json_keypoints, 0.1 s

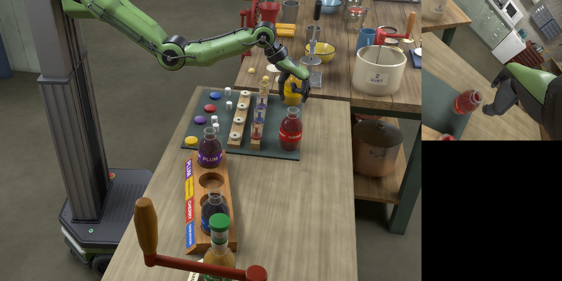R 715 -288 208, -2 -14 -99, 99 -12 0, 32, tips 15 14 124, 15 79 126, 6 44 74, -10 40 66. Base. Camera 526 -1524 941, -5 81 -59, 100 5 -1
{"arm": {"points": [717.7, -271.8, 326.4, 689.3, -285.3, 207.7, 740.9, -291.7, 207.5], "thumb": [15.0, 14.4, 124.3], "index": [15.0, 79.1, 125.9], "middle": [6.4, 43.8, 73.9], "ring": [-10.0, 40.4, 66.1]}, "base": [0.0, 0.0, 0.000]}

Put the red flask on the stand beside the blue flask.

{"arm": {"points": [722.2, -262.7, 316.4, 694.0, -277.3, 197.7, 746.3, -282.5, 197.6], "thumb": [15.0, 14.2, 124.3], "index": [15.3, 79.6, 125.9], "middle": [6.5, 43.7, 73.2], "ring": [-9.9, 40.4, 65.5]}}
